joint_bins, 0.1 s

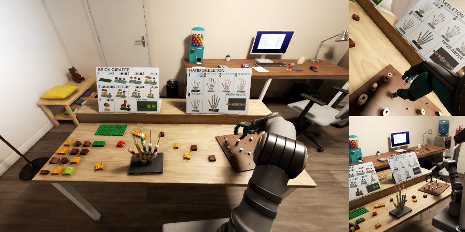R joints 36 35 -5 80 46 53 -70, 523 -246 861, -2 14 -99, 99 16 0, 25, tips 13 21 105, 21 58 105, 5 58 105. Torso joints 431. Base. Camera 26 151 1416, 78 -6 -62, -7 -100 0

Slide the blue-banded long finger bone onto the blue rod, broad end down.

129 131 128 126 129 128 127 79 128 128 128 128 128 128 128 128 128 128 128 128 128
